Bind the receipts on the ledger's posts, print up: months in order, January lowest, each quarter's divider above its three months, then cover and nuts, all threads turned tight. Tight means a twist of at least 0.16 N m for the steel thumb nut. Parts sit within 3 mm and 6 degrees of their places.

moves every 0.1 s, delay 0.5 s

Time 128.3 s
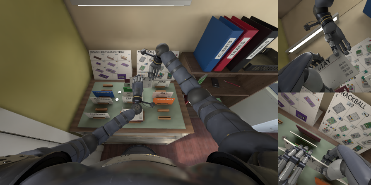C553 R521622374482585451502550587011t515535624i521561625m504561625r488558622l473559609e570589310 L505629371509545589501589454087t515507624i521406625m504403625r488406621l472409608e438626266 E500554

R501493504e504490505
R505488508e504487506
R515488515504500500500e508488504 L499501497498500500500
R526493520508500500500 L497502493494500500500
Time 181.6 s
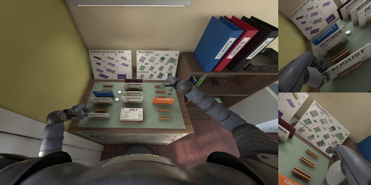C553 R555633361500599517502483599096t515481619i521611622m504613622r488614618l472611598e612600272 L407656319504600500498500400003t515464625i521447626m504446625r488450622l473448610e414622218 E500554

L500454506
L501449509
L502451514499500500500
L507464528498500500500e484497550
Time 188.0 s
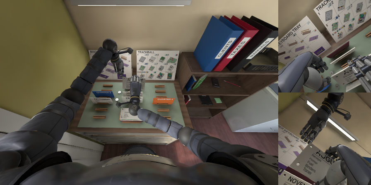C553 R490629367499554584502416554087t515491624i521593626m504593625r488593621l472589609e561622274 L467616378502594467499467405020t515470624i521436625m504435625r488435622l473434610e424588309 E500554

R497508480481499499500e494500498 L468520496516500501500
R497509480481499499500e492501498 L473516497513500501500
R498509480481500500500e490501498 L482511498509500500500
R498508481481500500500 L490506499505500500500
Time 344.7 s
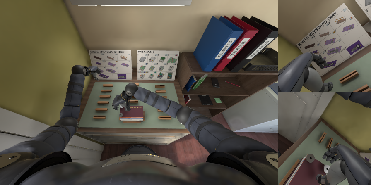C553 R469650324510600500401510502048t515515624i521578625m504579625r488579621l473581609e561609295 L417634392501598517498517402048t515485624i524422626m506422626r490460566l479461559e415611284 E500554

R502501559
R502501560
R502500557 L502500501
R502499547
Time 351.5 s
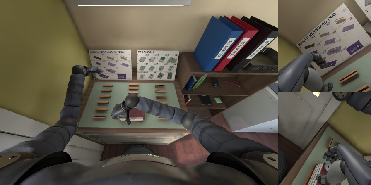C553 R472650307510600500401510502048t515515624i521578625m504579625r488579621l473581609e567613289 L417634392501599517498517402048t515485624i524422626m506422626r490460566l479461559e415611283 E500554

R502500548
R499500532
R493500511
R487499492 L499500500
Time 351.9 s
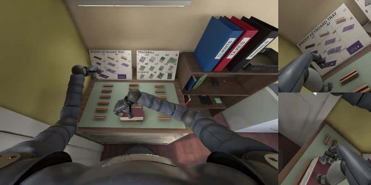C553 R474650320510599500401510502049t515515624i521580625m504579626r488579621l473581609e566609294 L417634392501598517498517402048t515485624i524422626m506422626r490460566l479461559e415611284 E500554

R488500473
R494500458
R499499450
R501500447
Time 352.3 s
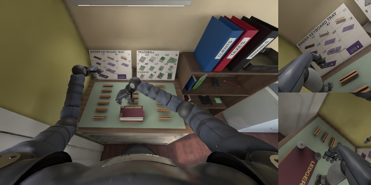C553 R474650339510599499401510502048t515515624i521579625m504579625r488579621l473581609e560603301 L417634392500598517498517402048t515485624i524422626m506422626r490460566l479461559e415611283 E500554

R505500449
R512500451
R513500475
R508500517
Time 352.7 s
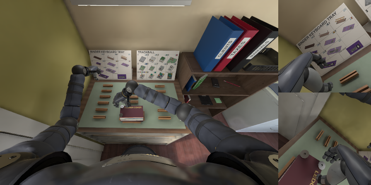C553 R470650329510600500401510502048t515515624i521578625m504579625r488579621l473581609e560606298 L417634392501599517498517402048t515485624i524422626m506422626r490460566l479461559e415611283 E500554

R503500547
R502501559
R502501559
R502500557 L502500501
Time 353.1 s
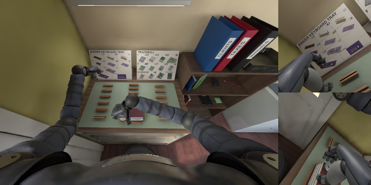C553 R472650307510600500401510502048t515515624i521578625m504579625r488579621l473581609e567613289 L417634392501598517498517402048t515485624i524422626m506422626r490460566l479461559e415611284 E500554

R503500545
R503500523
R501499506
L499500499
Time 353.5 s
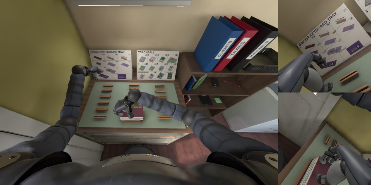C553 R474650320510599500401510502049t515515624i521580625m504579626r488579621l473581609e566609294 L417634393501598517498517402048t515485624i524422626m506422626r490460566l479461559e415611284 E500554

R499499500
R498500503
R496500509
R493500505
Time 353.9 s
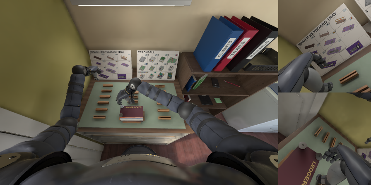C553 R474650337510599499401510502048t515515624i521579625m504579625r488579621l473581609e561604300 L417634392501598517498517402048t515485624i524422626m506422626r490460566l479461559e415611283 E500554

R488500491
R489500473
R494500458e510510490
R499500450
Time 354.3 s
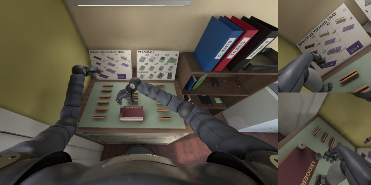C553 R474650338510599500401510502048t515515624i521578625m504579625r488579621l473581609e561603300 L417634392501598517498517402048t515485624i524422626m506422626r490460566l479461559e415611284 E500554

R500500447
R505500448
R512500451
R514500476
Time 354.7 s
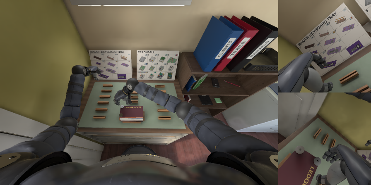C554 R470650334510599500401510502048t515515624i521578625m504579625r488579621l473581609e559604299 L417634392501599517498517402048t515485624i524422626m506422626r490460566l479461559e415611283 E500554

R508500517
R502500547
R502501558
R502501559
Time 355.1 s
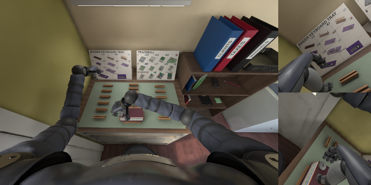C553 R470650312510600500401510502048t515515624i521578625m504579625r488579621l473581609e565610293 L417634392501598517498517402048t515485624i524422626m506422626r490460566l479461559e414611283 E500554

R503500557 L502500501
R503499545
R503499523
hold
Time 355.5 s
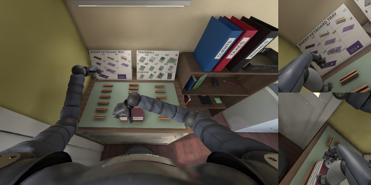C553 R473650315510600500400510502050t515515624i521579625m504582626r488580621l473581609e567610294 L417634393500598518498518402048t515485624i524422626m506422626r490460566l479461559e415611284 E500554

R500500500
L499499499
R502500502
R507501508499500500500
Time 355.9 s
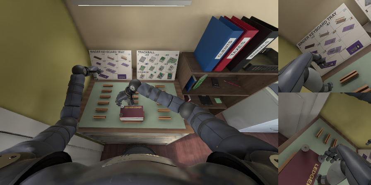C553 R474650336510599500401510502049t515515624i521580625m504579625r488579621l473581609e562603300 L417634393501598517498517402048t515485624i524422626m506422626r490460566l479461559e415611284 E500554

R518503510496500500500
R533507506491500500500
R543511503487500500500
R548512502485500500500
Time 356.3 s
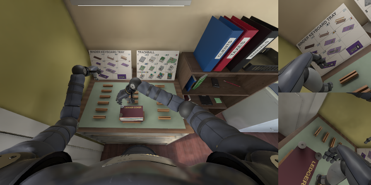C553 R474650338510600500401510502048t515515624i521578625m504579625r488579621l473581609e562603301 L417634393501598517498517402048t515485624i524422626m506422626r490460566l479461559e415611284 E500554

R547513501486500500500
R542514501488500500500
R534514500491500500500
R526515499
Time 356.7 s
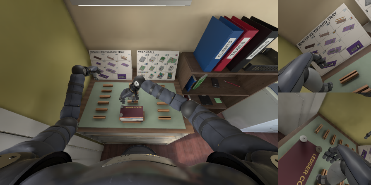C553 R483652340510599493401510501048t515515624i521578625m504579625r488579621l473581609e566602300 L417634392501598517498517402048t515485624i524422626m506422626r490460566l479461559e415611283 E500554

R519513497499500500500
R511509495
R505504495
R501501494
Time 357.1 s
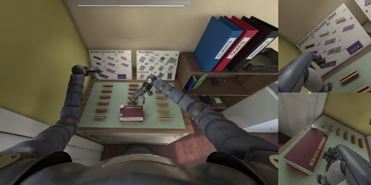C553 R502657340510596473400510499048t515515624i521578625m504579625r488579621l473581609e574602298 L417634392501598517498517402048t515485624i524422626m506422626r490460566l479461559e414611283 E500554

R500500495
R500500498
hold
hold
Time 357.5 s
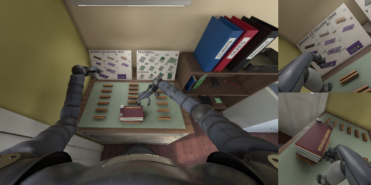C553 R511663339509595469400509499048t515515624i521578625m504579625r488579621l473581609e578604296 L417634392501598517498517402048t515485624i524422626m506422626r490460566l479461559e414611283 E500554

R500500499
hold
R500500499
R500499500
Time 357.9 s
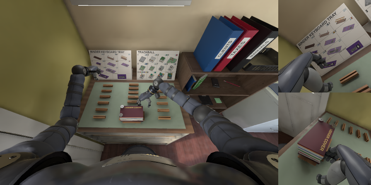C553 R512663337509595469400509499048t515515624i521578625m504579625r488579621l473581609e580604295 L417634392501598517498517402048t515485624i524422626m506422626r490460566l479461559e415611283 E500554

R500496504
R499490509
R496477508
R492464504
R483461500502499501500
R473467495505498502500e496492508
R463480491508498503500e490497506
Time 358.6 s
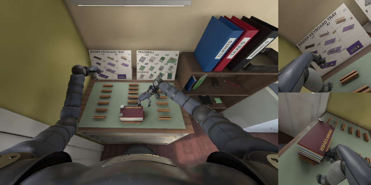C553 R512662338509595469400510499048t515515624i521578625m504579625r488579621l473581609e579604295 L417634392501598517498517402048t515485624i524422626m506422626r490460566l479461559e415611284 E500554

R456491488509497503500
R453496487510496504500
R453497487511496504500
R455497487511497504500
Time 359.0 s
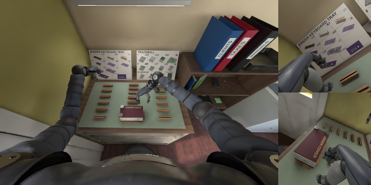C553 R507649340509595471400509498048t515515624i521578625m504579625r488579621l473581609e579601298 L417634392501598517498517402048t515485624i524422626m506422626r490460566l479461559e414611283 E500554

R460497488510497504500
R471498491507498503500
R482499494504498502500
R492499498
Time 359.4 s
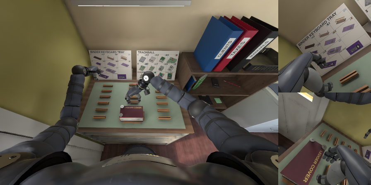C553 R489644336506599484400505494048t515515624i521578625m504579625r488579621l473581609e573601300 L417634392501599517498517402048t515485624i524422626m506422626r490460566l479461559e415611283 E500554

hold
R500500500
hold
hold
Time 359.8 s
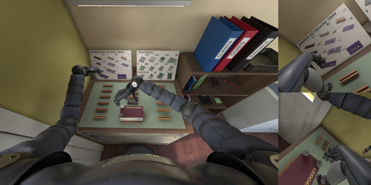C553 R472643332501600498400501491048t515515624i521578625m504579625r488579621l473581609e564603300 L417634392501598517498517402048t515485624i524422626m506422626r490460566l479461559e415611284 E500554

Rt500497501i501505501m500501500r500499500
Rt500489502i501514502m501508501r500487496l501494500
Rt500480501i502518501m501518501r501470479l504474493
Rt500477498i502521498m502524500r502463455l506459472
Rt500484497i502515497m502519499r502477452l505467456
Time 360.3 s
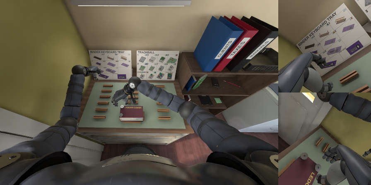C553 R469643331500600500401500489048t515515624i521578625m504579625r488579621l473581609e562603300 L417634392501598517498517402048t515485624i524422626m506422626r490460566l479461559e415611283 E500554

Ri501508498r501492472l502485462
Rl500500479
Rr500500498l500501493
Rt500508501i500496501m500497500r500501496l500501497
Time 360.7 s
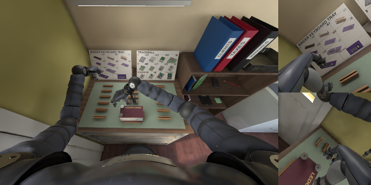C553 R469643331500600500401500489078t515500626i522594627m505591627r488555608l475563606e562603300 L417634392501598517498517402048t515485624i524422626m506422626r490460566l479461559e415611283 E500554

R500503500t500516501i500488501m500489500
R500506500t500515501i500487501m500489500
R499508499t500512500i500489500m500489500
R500508500500497500500t500512500i500490500m500489500
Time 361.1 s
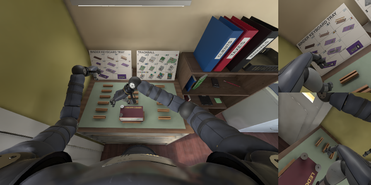C553 R470643331500600500401500489096t515488623i524606624m507606626r490539570l478539562e562603300 L417634392501598517498517402048t515485624i524422626m506422626r490460566l479461559e415611283 E500554

R500505500501478500500t500513500i500490500m500488500
R500501500501457500500t500507500i500489500m500488500
R499499500500448500500t500503500i500490500m500489500
R499500499499446500500t500502500i500495500m500495500e456462523
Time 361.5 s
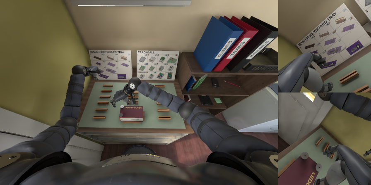C553 R469644331500600500401500490075t515504625i524593626m506595626r490540567l478539560e562604300 L417634392501598517498517402048t515485624i524422626m506422626r490460566l479461559e415611283 E500554

R499500499499446500500i500497500m500496500e451452522
R501499502500451500500i500497499m500498499l501500499e448456512
R501498501500470501500t500508499i500494499m500494499r500500498l501500498
R500498500500489501500t500501500i500500499m500499500r500500499l501500500
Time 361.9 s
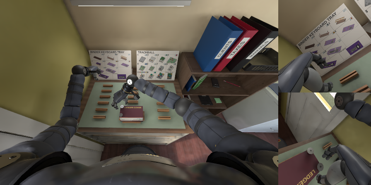C553 R469646331500600501414501449050t515515625i524580626m506581626r490540567l478539560e556600303 L417634392500598517498517402048t515485624i524422626m506422626r490460566l479461559e414611284 E500554

Ri500502500m500501500
Rr500500501
Rm500501500
R500501500
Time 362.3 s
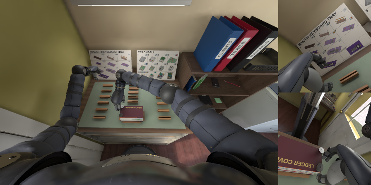C553 R469646331500600500472500404042t515517625i524574625m506575625r490540566l479539560e536582311 L417634392501598517498517402048t515485624i524422626m506422626r490460566l479461559e415611283 E500554

R500501500
R501502501
hold
hold
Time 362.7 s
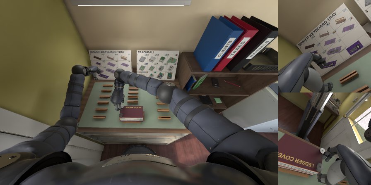C553 R469645331499600500476500403042t515518625i524575625m506575625r490540566l479539560e532580311 L417634392500598517498517402048t515485624i524422626m506422626r490460566l479461559e414611283 E500554

hold
hold
R499506498t500509500i500493500m500492500
R499512498501500499500t500512500i500489500m500488500
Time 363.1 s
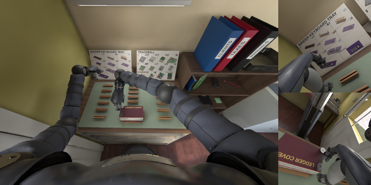C553 R470646331500600500476500403042t515518625i524575625m506575625r490540566l479539560e532581311 L417634392501598517498517402048t515485624i524422626m506422626r490460566l479461559e415611284 E500554

R500511499t500505500i500495500m500496500
R500507500t501510497i500496499m500496498r500500499l500500499
R500504500500501500500t502522492i499490497m499490496r500500497l500500497
R500501500500502500500t503533487i498484496m499484494
R500500499500504500500t504533486i498483495m499485494r500500497l501500497
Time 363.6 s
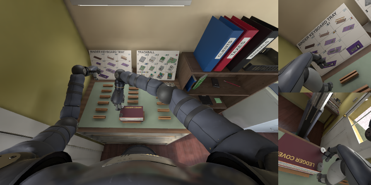C553 R469647331500600500476500403039t515520625i524574625m506574625r490540566l479539560e532581310 L417634392501598517498517402048t515485624i524422626m506422626r490460566l479461559e415611284 E500554

R501500499500508500500t504529488i498485495m500488495r500500497l501500498
R501500499500523500500t503522492i498489496m500492497l501501498e532508506
R500500499500540501500t504519493i498491497m500493498r500500497l500500498
R501500499500548501500t504518494i498492498m500494498l500500498
